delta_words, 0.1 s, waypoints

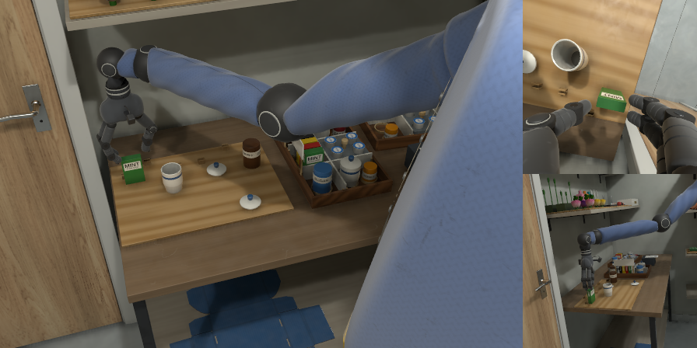R -376 900 1231, 0 100 0, -90 0 -45, 61, tips 0 -42 176, 15 41 178, -15 41 178. Base. Camera 1021, -1 63 78, 100 2 0

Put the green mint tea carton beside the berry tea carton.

R down 1 near 1 cw 1t500500500i500500500m500500500 B500500500
